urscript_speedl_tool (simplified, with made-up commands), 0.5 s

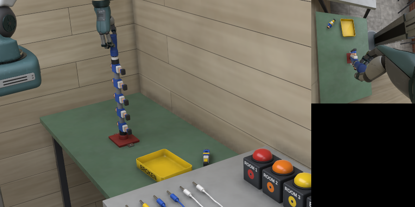R -199 477 1902, 18 80 57, -24 60 -76, 36, tips 16 21 124, 22 71 125, 4 72 125. Base. Camera 1600, -3 37 93, 100 8 0

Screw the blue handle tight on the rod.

speedl(in_tool([0.003, -0.004, 0.003, -0.01, -1.09, -1.46]), a=5)
rq_move(120)
set_thumb([-0.001, -0.024, 0.001])
set_index([0.000, 0.022, 0.000])
set_middle([0.000, 0.016, 0.000])
set_base([0.000, 0.000, 0.000])
